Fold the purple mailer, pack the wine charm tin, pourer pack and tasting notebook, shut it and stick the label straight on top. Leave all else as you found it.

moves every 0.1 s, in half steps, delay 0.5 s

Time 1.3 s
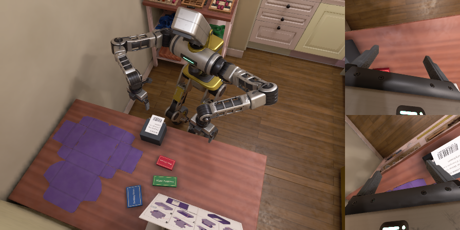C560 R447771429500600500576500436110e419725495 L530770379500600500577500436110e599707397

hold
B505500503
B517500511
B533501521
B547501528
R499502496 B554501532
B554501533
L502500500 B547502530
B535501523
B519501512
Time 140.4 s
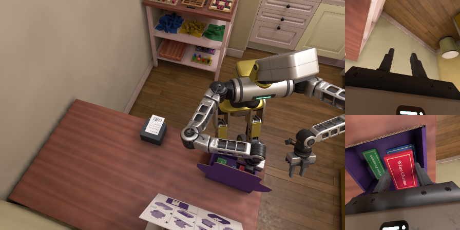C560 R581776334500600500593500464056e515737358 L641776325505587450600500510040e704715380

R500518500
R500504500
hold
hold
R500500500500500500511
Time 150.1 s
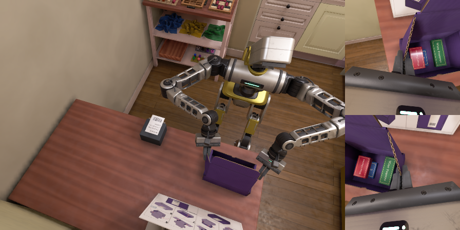C560 R535767344495580441400495502002e490737428 L592767321465580451423506564002e681712366

R490534498460508514500 L487534503462496516500e467532484
R488528499466502513500 L491530502467502511500
R490520500477500509500e497504505 L492520500478504505500
R492514498484500509500e501460494 L494516501483506502500
R497514497486498509500e514414481 L494516501483506502500
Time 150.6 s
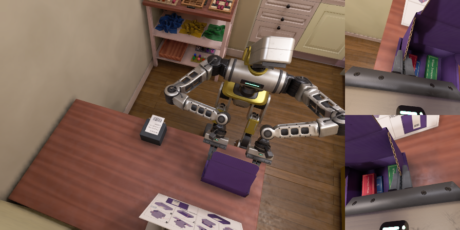C560 R539771344472566430408502540002e495742421 L587771325475565428405498530002e669713362

R492510498488498508500e523402478 L494514501487504501500
R488504497e517438489 L492506498494504499500
Re507480497
L496502499
hold
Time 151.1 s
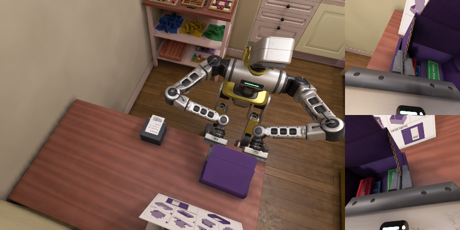C560 R538777344465542416409504540002e494743423 L585777326471541414405495530002e663720359

L498500500500500500500
hold
hold
hold
L500500500500500500500
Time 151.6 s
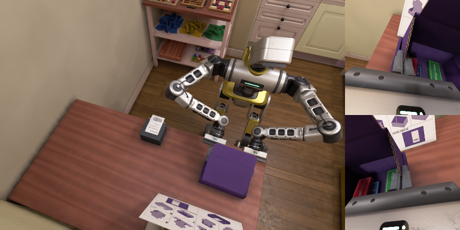C560 R538778345465536414408503539002e497730420 L585778326469536412405496531002e662722358

hold
hold
hold
L498500498500500500520
hold
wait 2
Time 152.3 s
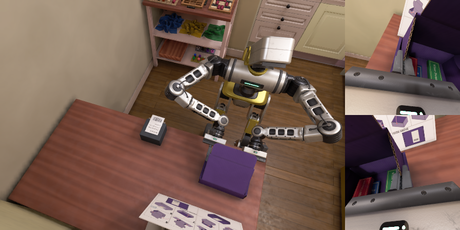C560 R538778345465536413408503538002e497730420 L585778326470536412405495531002e662722358

L502500502500502498500
L512492521499508496500
L524482538498512491518
L537468537503518484500e556456523
L546456524513524478500e591442541
L554448514521532472500e626460558
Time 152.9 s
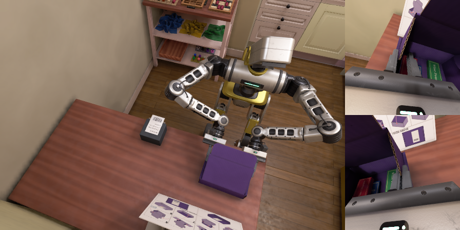C560 R538778345465536414408503538002e497730420 L585778326470536412405495531022e662723358

L555442510523536468500e639486567
L546440506523538470500e606484568
L533440501523538470500e565470559
L507442495519540467500e521462535
L484444490516544467500
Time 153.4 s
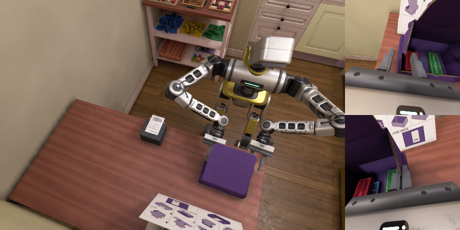C560 R538778345465536413408503538002e497730420 L593772333462543418410504543040e675714363

L465446484514548466500
L453448480514548466500
L447450480514548466500
L445450482511548468500
L437458488511548470500
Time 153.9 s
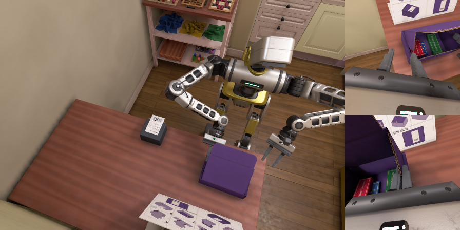C560 R538778345465536414408503538002e497730420 L603755334454569444433515573040e698708378

L427470498510548474500
L417486513507548477500
L411500522507548479500
L417520523506546481500
L431538518505542485500
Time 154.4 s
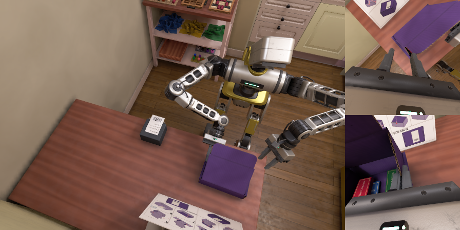C560 R538778345465536414408503538002e497730420 L591741329460587473477519595040e679699372

L457548511502528490500
L483552504
L502546509
L511538523e532496495
L513540525496500501500
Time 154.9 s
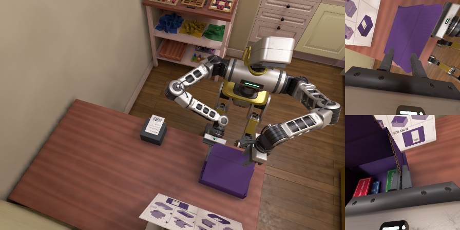C560 R538778345465536414408503538002e497730420 L569738333473596496524511596040e647700367

L510550521489500502500
L503552507482500506500
L498548491476500509500
L493548478482500506500
L490548471498500500500
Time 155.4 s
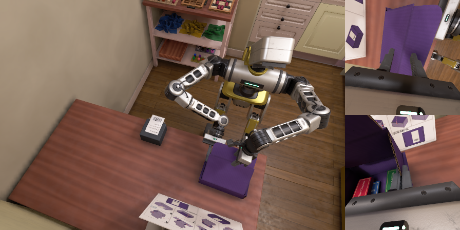C560 R538779345465536413408503538002e497730420 L564750337477597499536509593039e643704366

R497494497500504500500 L491538474507500497500
hold
L501510494500498500500
hold
R498498500498502502514
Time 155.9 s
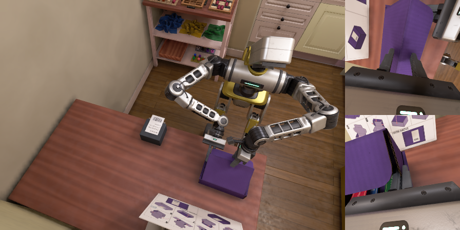C560 R538779345466536413408503538002e497730420 L564760337471595485535525590040e649705365

hold
hold
R500500500
hold
R505496513
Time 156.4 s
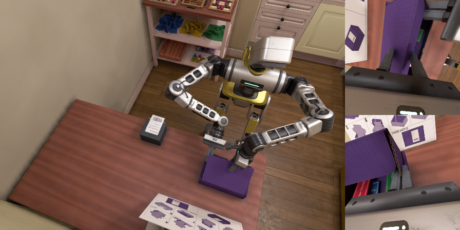C560 R537779344465537414408504539002e497730420 L563764334472595488536522591041e647708363

R512488531502498502500
R515484544e496484507
R514484546502496502510e498482508
R494482544509490504500
R466478542521480509500
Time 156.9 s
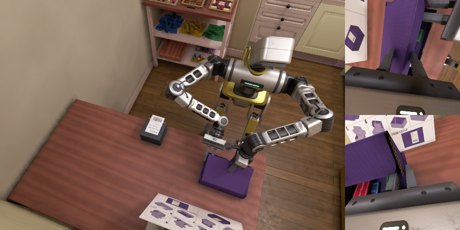C560 R537778344464536414408503539016e497730420 L563765334472595488536522591041e647708363

R449476544526474510500 L502512500489498502500
R447474546529474508500 L505520505478498507500
R447474546529474508500e457472632 L508528512471500510500
R447474544528472510508 L508530512471500512500
R442484551521468515500e473528633 L508530512471500512500
